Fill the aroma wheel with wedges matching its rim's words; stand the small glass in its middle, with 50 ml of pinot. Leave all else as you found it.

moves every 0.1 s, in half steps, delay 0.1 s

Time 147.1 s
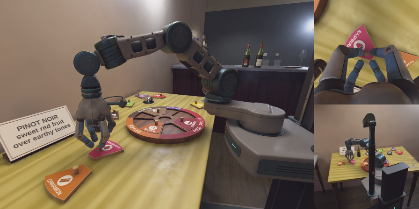C518 R446571365500600500432500427028t500476657i524500658m500523658r476500657e511487389

R500526500t500504500i495500500m500495500r504500500
R500516500t500504500i495500500m500495500r504500500
R500506500t500504500i494500500m500495500r504500500
Rt500504500i494500500m500495500r504500500
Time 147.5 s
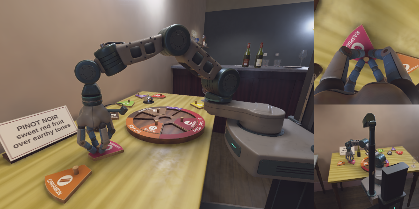C518 R446576365500600500432500427018t500481657i518500658m500518658r480500657e510488388

Rt500504500i494500500m500495500r504500500
Rt500504500i494500500m500495500r504500500
R500496500t500501500i498500499m500498499r501500500
R500482500t500505497i491500495m500491495r508500496
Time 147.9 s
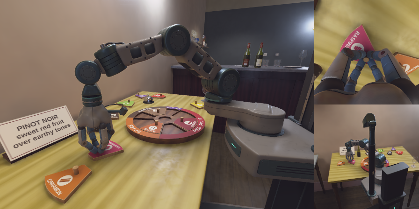C518 R446576365500600500432500427011t500485658i513500659m500514658r484500658e510488388

R504462502500502500500t500510494i483500490m500483490r516500491
R517432511500508500500t500514492i478500487m500478487r521500488
R533414522500520500500i479500487m500479487
R554430537500544500500
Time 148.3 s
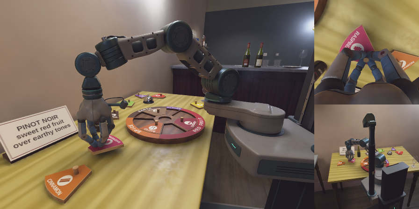C518 R447569366500600500430500429008t500486657i512500657m500512657r485500657e513484389

R571462546500564498500m500480488r519500489e562456545
R575486550500574498500t500512494
R573496550500576498500
R573500546500576498500
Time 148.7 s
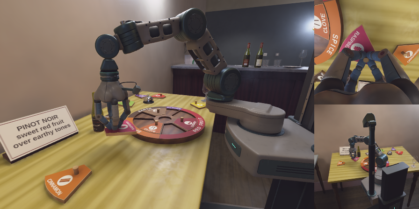C518 R462558376499600500405499470007t500486656i511500657m500512657r485500657e530472400

R573500546500574500500
R573500550500574500500
R573498550500576498500
R573500548500576498500
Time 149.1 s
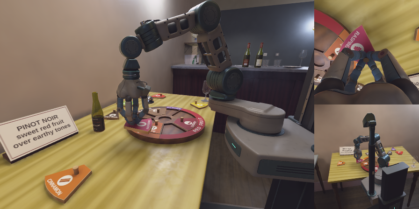C518 R476559385499600500402499518007t500486657i511500657m500512657r485500657e540467406

R571500546500576498500
R573498548500576498500
R573498548500574500500
R573500548500574500500
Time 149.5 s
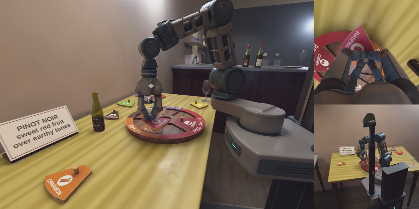C518 R493558397499600501432499573007t500486657i511500657m500512657r485500657e558461415

R571504546500574498500
R569520546500568498500
R564536543500556500500
R542544528500532500500
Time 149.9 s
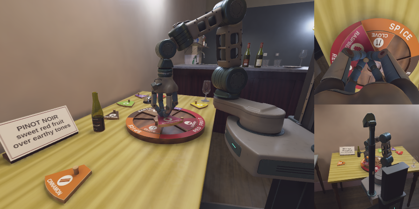C518 R507560406499600501472499596007t500486657i511500657m500512657r485500657e568459419

R515540509
R500524500500502498500
hold
R500500500
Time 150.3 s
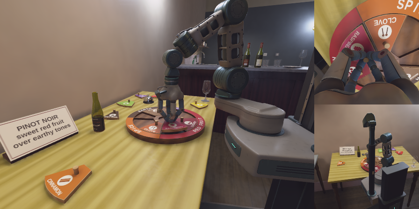C518 R512568409500600501486499599007t500486657i511500657m500512657r485500657e569460419

hold
hold
R498502498498498502500
R496508496498496504500
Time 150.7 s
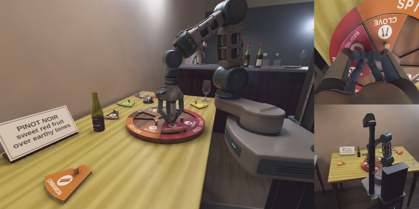C518 R512568409500600501486499599007t500486657i511500657m500512657r485500657e569460419

R496510498
R500510500
R500510500
R500510500e496506504
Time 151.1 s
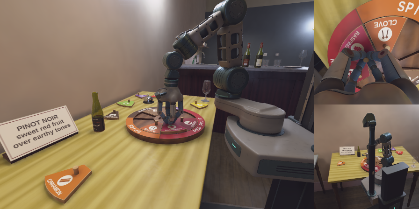C518 R511570409498600500485500599007t500486657i511500657m500512657r485500657e568460419

R500510500
R500510500
R498508500
hold
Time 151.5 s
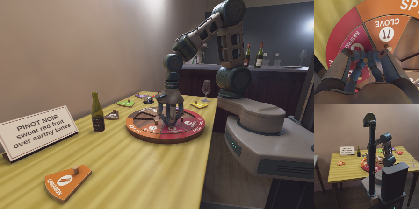C518 R512572409498600500485500599007t500486657i511500657m500512657r485500657e567461420

hold
R500500500
Rt500509495i485500491m499485491r515500491
Rt500503498i495500497m500495497r505500497
R500498500t500499500i501500500m500501500r499500500
R500496500t500497500i503500500m500503500r497500500
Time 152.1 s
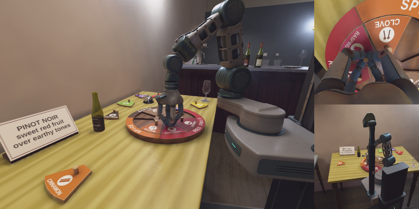C518 R511573409498600500485500599008t500486657i512500657m500512657r485500657e566461420

R500492500t500495500i505500500m500505500r495500500
R500480500t500488500i515500500m500514500r488500500
R496464496i513500500m500512500
R477450477t500494501i509500500m500508500r494500501
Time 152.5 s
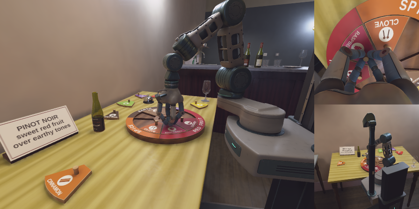C518 R511571409498600500485500599020t500480657i518500657m500518657r479500657e568460420

R452444454500498500500
R428460432500496498500r501500500
R415482416500494498500
R409498411502492500500
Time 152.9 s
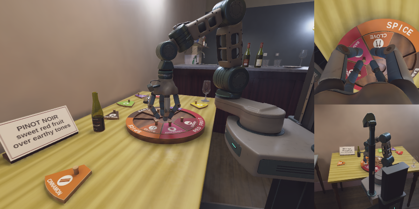C518 R502560400498600500483500599034t500473658i527500657m500526657r473500658e564460417

R407500411502492500500
R409500413500492500500
R407500413498492500500
R407500411500492502500
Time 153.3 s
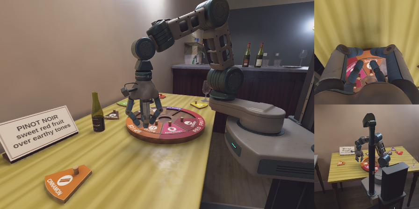C518 R480560379500600500477500597034t500474658i527500657m500526657r474500657e539466402

R409502411500492502500
R409502413500492502500
R409500413500492502500
R409500413500492500500e420560426
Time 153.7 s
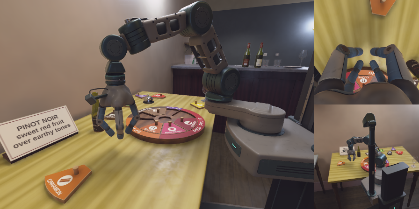C518 R463560362500600500472500596034t500474658i527500657m500526657r474500657e526473391

R409504413500492500500e422568424
R416518420500492502500e430574426
R428530432e440570431
R458538460
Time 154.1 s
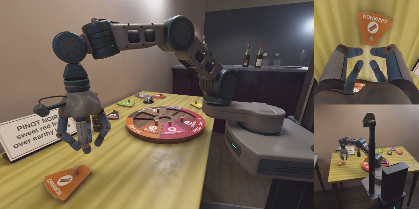C518 R444561344501600501466500594034t500474658i527500657m500526657r474500657e508487374

R483538487498498502500
R498522502
hold
R500500500
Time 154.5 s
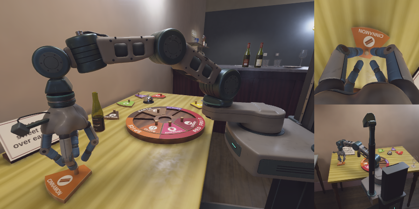C518 R439568339500600500465500594034t500474658i527500657m500526657r474500657e503494369

hold
hold
hold
R500510500t500506500i495500500m500495500r505500500
